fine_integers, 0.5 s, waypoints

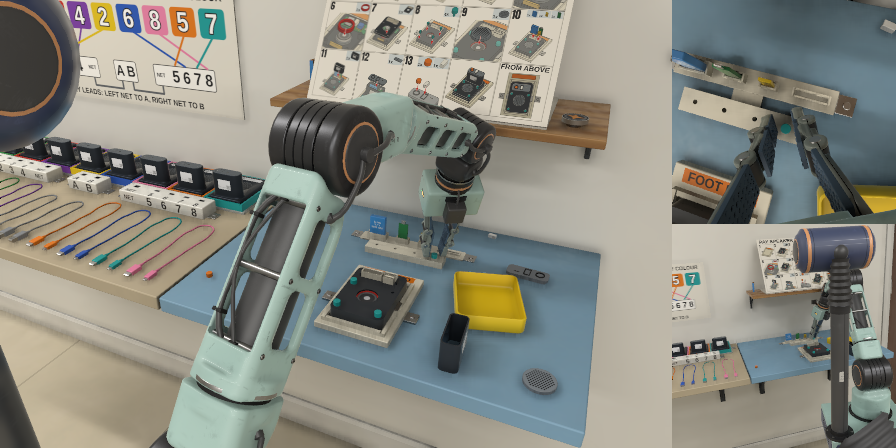R 668 111 40, 27 27 -92, 69 -72 -1, 20. Base. Camera -148 -317 578, 68 56 -48, 63 -77 -1
66826,11091,3988,-27287,-10943,-5374,2011,0,0,0

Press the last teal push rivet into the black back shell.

66818,11071,4015,-27249,-11023,-5371,15,-3,-8,0
